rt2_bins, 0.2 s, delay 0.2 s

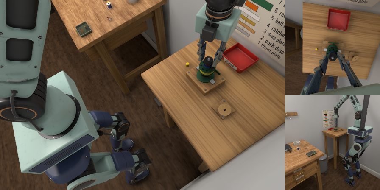R 551 -85 961, 0 0 -100, 39 -92 0, 39. Base. Camera 243 -357 1479, 8 48 -87, 85 -50 -19

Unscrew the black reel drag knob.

0 128 128 128 128 128 42 184 128 128 128
